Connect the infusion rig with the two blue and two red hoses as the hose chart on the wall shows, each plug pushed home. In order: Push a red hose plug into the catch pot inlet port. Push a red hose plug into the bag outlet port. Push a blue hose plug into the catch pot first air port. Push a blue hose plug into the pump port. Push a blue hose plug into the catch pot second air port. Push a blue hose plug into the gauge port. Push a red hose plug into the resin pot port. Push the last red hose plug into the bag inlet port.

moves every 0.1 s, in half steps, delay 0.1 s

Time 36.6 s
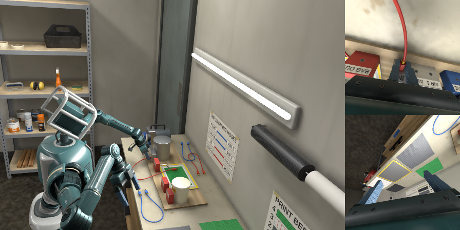C522 R472701503545588485531500595110e432683444 L478770693541590512472500596015e383697699

hold
L500496500e502492499
L493478499
L488454495
L486426492500504500500
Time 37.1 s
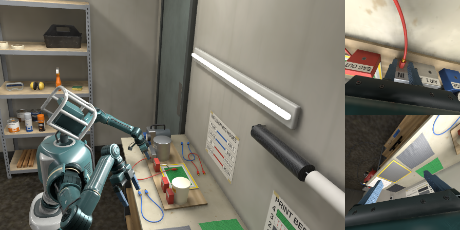C522 R472701503545588485531500595110e432683444 L476763693541590512472500596028e382696699

L491406487500510500500
L500396484501520502500
L512394480501528502500e503470496
L525398470501532502500e517464493
L535408460501532502500e537464489
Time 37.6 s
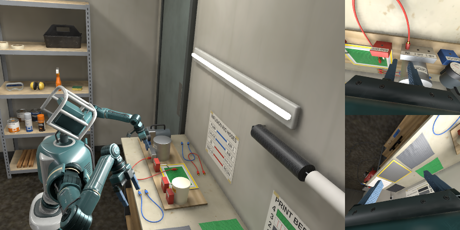C522 R472701503545588485531500595110e432683444 L477739688542590505491499600028e379689699

L553430446503530501500e555468484
L568452433502530499500e570470478
L577478424502532499500e579478473
L577498424502532499500e581488469
L575518425504530498500e579496466
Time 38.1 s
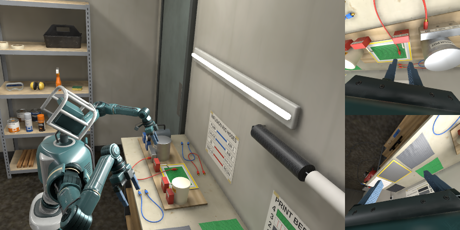C522 R472701503545588485531500595110e432683444 L496729668542591494522497597028e398682692

L571536429504526498500
L559560438502518499500
L545578453500510500500
L529586470
L518580483501504497500
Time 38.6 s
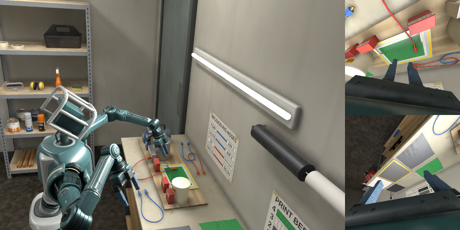C522 R472701503545588485531500595110e432683444 L508744655541591489534496594028e414688685

L510562490e517522493
L505544493e511510494
L503522496500500500500
L500508500
hold
